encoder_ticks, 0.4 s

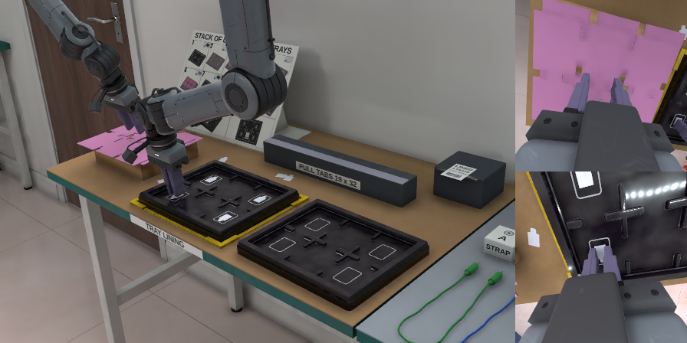R joints 5 7 -92 82 13 -75 80, 115 85 31, 14 0 -99, -1 -100 0, 12. L joints -4 74 -74 118 12 -44 80, 197 346 106, 34 3 -94, 5 -100 -1, 38. Torso joints 653. Base. Camera -727 -1087 732, 62 66 -42, 70 -71 -7
2108,2124,998,2982,2200,1190,2957,12,2005,2889,1201,3390,2185,1549,2960,38,653,0,0,2048

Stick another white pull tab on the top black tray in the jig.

2028,2104,1170,2958,2089,1198,2892,12,2005,2888,1201,3390,2185,1548,2960,38,653,0,0,2048
